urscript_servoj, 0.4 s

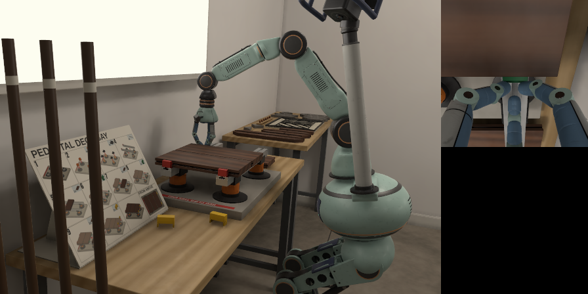R joints -10 20 90 -2 59 43, 498 89 148, 0 0 -100, 85 -52 0, 12, tips 0 -15 147, 13 7 146, -12 7 147. Torso joints 140. Base. Camera -100 1584 499, 33 -92 -22, -94 -34 5
servoj([-0.1776, 0.3472, 1.5712, -0.0382, 1.0239, 0.7436])
rq_move(233)
set_thumb([0.000, -0.015, 0.147])
set_index([0.013, 0.007, 0.146])
set_middle([-0.012, 0.007, 0.147])
set_torso([0.140])
set_base([0.000, 0.000, 0.0000])

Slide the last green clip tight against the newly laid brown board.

servoj([-0.1650, 0.3181, 1.5527, -0.0292, 1.0747, 0.7126])
rq_move(226)
set_thumb([0.000, -0.016, 0.147])
set_index([0.018, 0.004, 0.147])
set_middle([-0.013, 0.008, 0.147])
